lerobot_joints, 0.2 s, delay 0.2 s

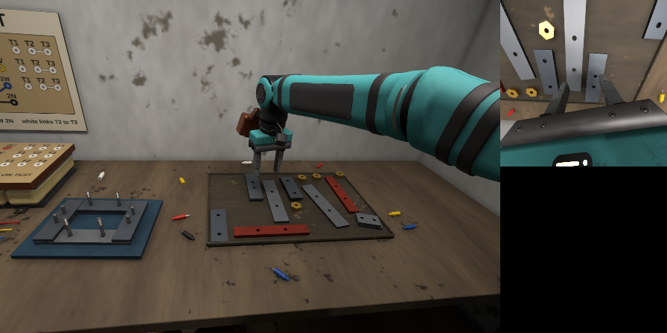R joints -32 17 83 0 79 1, 715 404 92, 0 0 -100, -51 86 0, 56. Camera 53 405 465, 87 6 -48, 11 -99 7
{"j1.pos": -31.7, "j2.pos": 17.1, "j3.pos": 83.5, "j4.pos": 0.1, "j5.pos": 79.1, "j6.pos": 1.0, "grip.pos": 51}

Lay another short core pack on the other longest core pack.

{"j1.pos": -25.4, "j2.pos": 16.7, "j3.pos": 86.7, "j4.pos": -0.4, "j5.pos": 76.5, "j6.pos": 8.3, "grip.pos": 51}
